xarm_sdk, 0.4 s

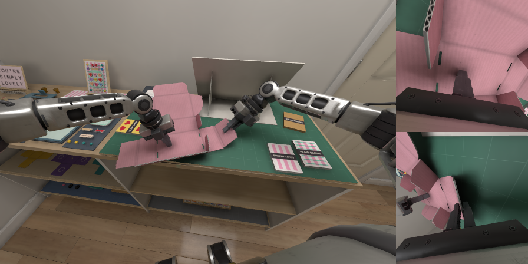R 475 -232 48, 1 64 -77, -1 -77 -64, 9. L 483 15 24, 0 -26 -97, -2 -97 26, 0. Base. Head -14 45. Camera 116 -19 435, 69 -17 -71, -24 -97 0
right.set_servo_cartesian([475.1, -231.9, 47.9, -140.0, -0.2, -0.8])
right.set_gripper_position(67)
left.set_servo_cartesian([483.5, 15.0, 23.9, 165.0, -0.4, -0.9])
left.set_gripper_position(0)
base.move(0.0, 0.0, 0.0)
head.move(-13.6, 45.0)

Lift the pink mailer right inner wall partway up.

right.set_servo_cartesian([477.3, -230.2, 49.9, -141.0, 0.1, -0.8])
right.set_gripper_position(0)
left.set_servo_cartesian([483.5, 14.9, 8.9, 165.3, -0.1, -1.0])
head.move(-13.5, 45.0)
